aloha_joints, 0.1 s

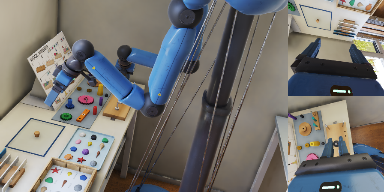R joints 4 -14 105 -32 -89 -94, 348 -353 161, 0 -53 -85, -100 0 0, 20. L joints 13 2 129 6 -106 -10, 482 285 356, 43 0 -90, 0 100 0, 94. Torso joints 815. Base. Camera 31 1371 1071, 10 -86 -50, -97 -20 15
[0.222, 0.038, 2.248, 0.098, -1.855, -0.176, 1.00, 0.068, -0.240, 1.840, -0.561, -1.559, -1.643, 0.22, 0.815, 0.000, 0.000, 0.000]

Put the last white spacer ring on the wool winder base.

[0.222, 0.039, 2.248, 0.098, -1.854, -0.176, 1.00, 0.068, -0.230, 1.746, -0.562, -1.486, -1.598, 0.00, 0.815, 0.000, 0.000, 0.000]
